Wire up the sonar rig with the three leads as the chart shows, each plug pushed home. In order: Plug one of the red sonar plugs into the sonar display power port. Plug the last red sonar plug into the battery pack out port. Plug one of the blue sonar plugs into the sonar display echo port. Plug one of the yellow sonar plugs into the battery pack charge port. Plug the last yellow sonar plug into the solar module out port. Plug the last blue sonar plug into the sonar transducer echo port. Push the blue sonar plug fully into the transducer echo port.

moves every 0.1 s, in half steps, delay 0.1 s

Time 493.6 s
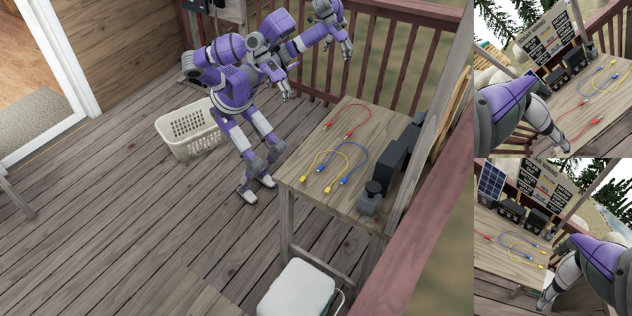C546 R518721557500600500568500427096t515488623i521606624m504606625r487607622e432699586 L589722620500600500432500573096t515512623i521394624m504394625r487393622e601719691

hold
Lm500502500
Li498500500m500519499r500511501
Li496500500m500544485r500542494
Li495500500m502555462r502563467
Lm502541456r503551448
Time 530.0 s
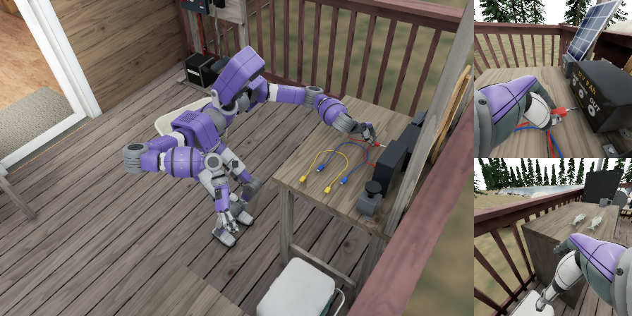C546 R474774442554582481468500405096t515488623i521606624m504606625r487607622e382730484 L628799550548582470449499414004t517467624i516441625m507455562r490457556e564775608

L516504487
L509502495
hold
hold
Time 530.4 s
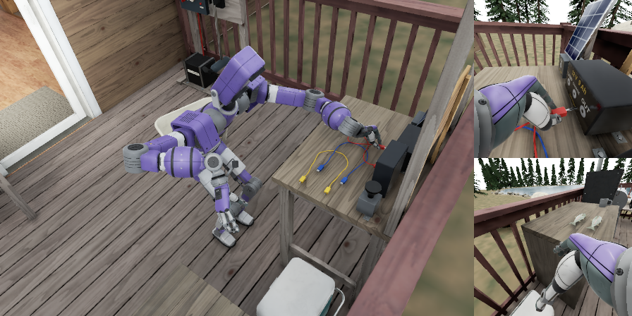C546 R474774442554582481468500405096t515488623i521606624m504606625r487607622e382730484 L631799547549582471450499414004t517467624i516441625m507455562r490457556e564774606

hold
L502500501500508500500t501468485i506533482
L503500499500516500500
L503500499500520500500
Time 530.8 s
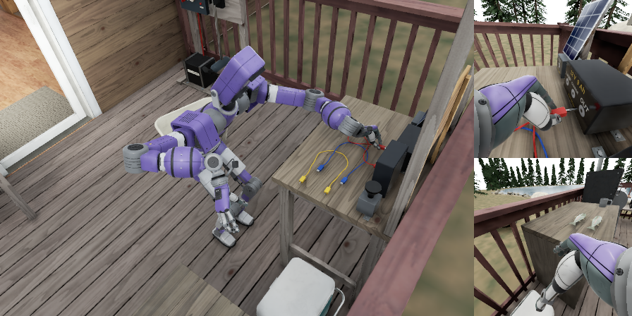C546 R474774442554582481468500405096t515488623i521606624m504606625r487607622e382730484 L631799547547582468444500417004t516467623i516441625m507455562r490457556e564775608

L503502499502520501500
L503500499
L502500501500504500500
hold
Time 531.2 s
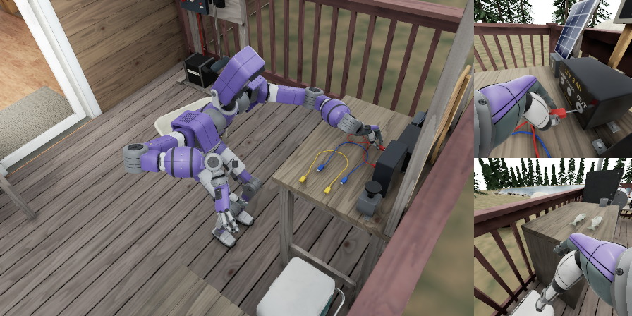C546 R474774442554582481468500405096t515488623i521606624m504606625r487607622e382730484 L632799546544583465437500422004t514467623i516441625m507455562r490457556e564775611

L500500500t506468485
hold
hold
L500500500500490500500
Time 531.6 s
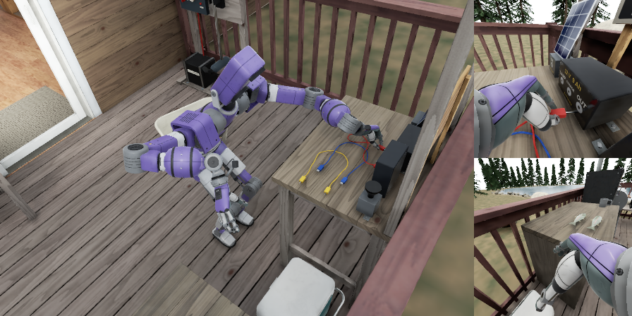C546 R474774442554582481468500405096t515488623i521606624m504606625r487607622e382730484 L632799546544583464437500422004t514467623i516441625m507455562r490457556e564775611

L501500498500482500500
L500498496500480500500
L500500496500482500500e499488471
L501500498500488500500
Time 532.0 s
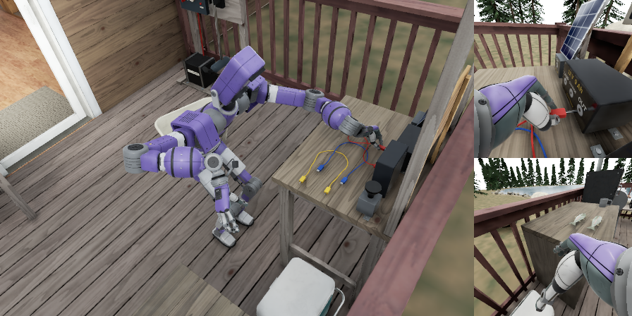C546 R474774442554582481468500405096t515488623i521606624m504606625r487607622e382730484 L632799546548583471448500415004t514467623i516441625m507455562r490457556e564774605

hold
hold
L500500500500502500500t507468485
L503502499
L503502497500502500500
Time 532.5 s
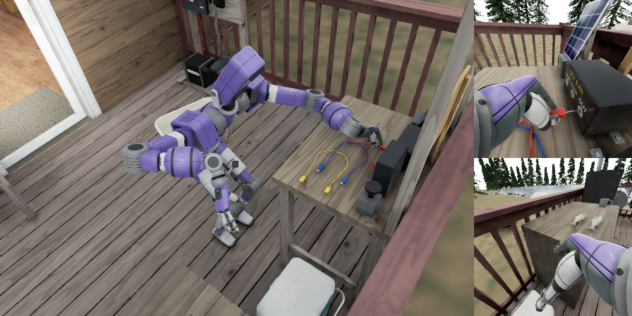C546 R474774442554582481468500405096t515488623i521606624m504606625r487607622e382730483 L632799546549582471449500414004t515467623i516441625m507455562r490457556e564773604

L504500495
L506500496
L506500496
L510500491
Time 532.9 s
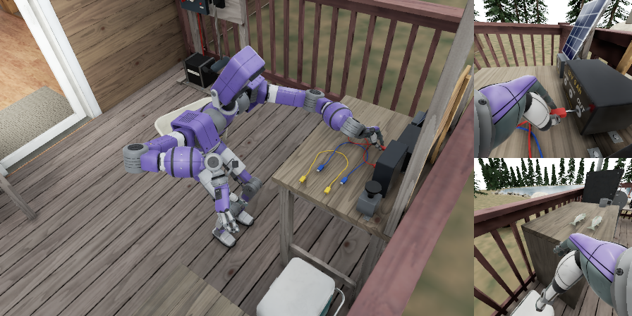C546 R474774442554582481468500405096t515488623i521606624m504606625r487607622e382730483 L633799546548583471449500414004t515467623i516441625m507455562r490457556e564773603

L517500486
L519502486
L518500488500500500500
L516500489t509468485
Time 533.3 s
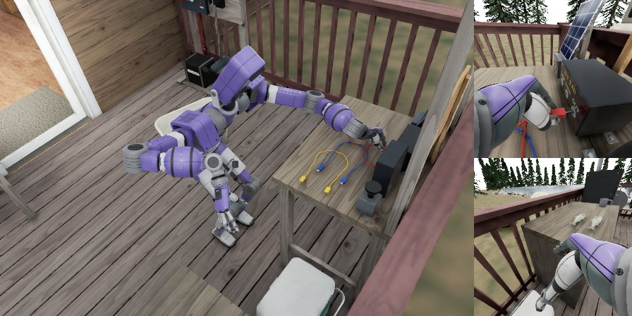C546 R474774442554582481468500405096t515488623i521606624m504606625r487607622e382730483 L636799543548583471449500414004t514467623i516441625m507455562r490457556e563772599

hold
hold
hold
L508500492500498500500t510465482i507536479
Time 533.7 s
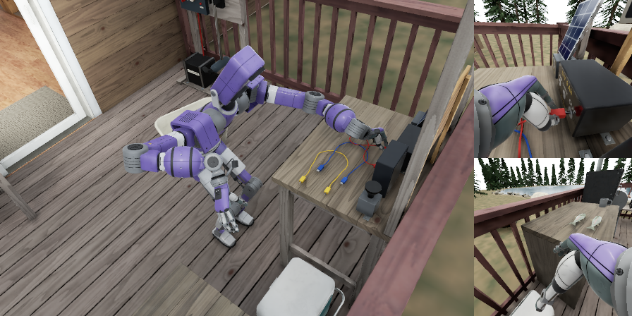C546 R474774442554582481468500405096t515488623i521606624m504606625r487607622e382730483 L637799543548583471449500414004t513467623i516441625m507455562r490457556e563772598

L513498486500494500500t511464482
L518500477501494498500t511464481i508536478
L523502471499494497500t508464481i508537478
L518504477
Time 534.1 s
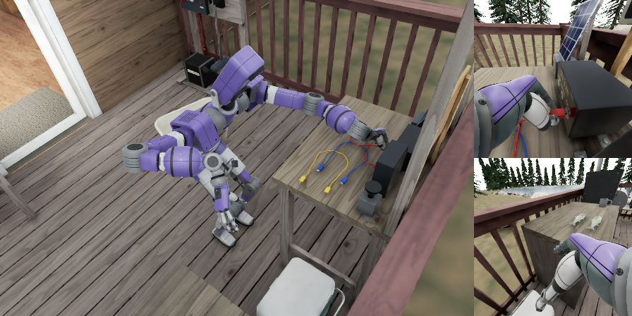C546 R474773442554582481468500405096t515488623i521606624m504606625r487607622e382730483 L639799540549583474453500412003t511466623i516440625m507455562r490457556e561770591

hold
L509502489
hold
hold
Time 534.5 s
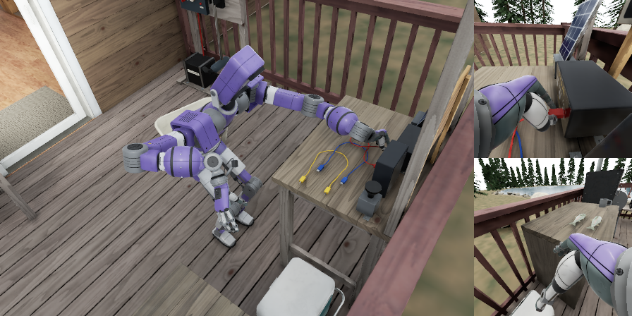C546 R474773442554582481468500405096t515488623i521606624m504606625r487607622e382730483 L639799540550583474454500411002t509464622i515439625m507455562r490457556e561770590

L504502495t508474489i506531485
L500500500500500500500t503491497i502511496
L500500500t500501500i500499500
hold
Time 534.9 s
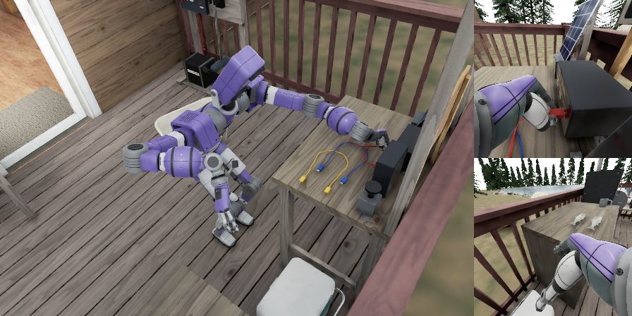C546 R474774442554582481468500405096t515488623i521606624m504606625r487607622e382730483 L639799540550583474454500411004t509466622i515438625m507455562r490457556e561770590

Lt500501500i500499500
Lt500502500i500499500
Lt501506500i500495499m500500502r500501501
Lt504511501i500491499r500501505
Lt505509502i500493500m500501507r500503507
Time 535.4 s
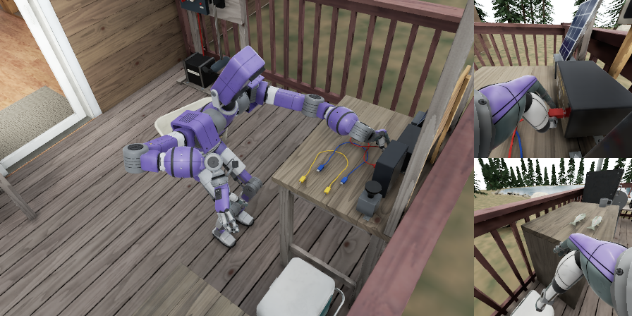C546 R474774442554582481468500405096t515488623i521606624m504606625r487607622e382730483 L639799540550583474454500411011t509470622i515434625m507455563r490457557e561770590

Lm500500506r500502507
L496490505t503502501m499500506r500501505
L486476512i500501500m499501505
L477462523500502500500m500501504
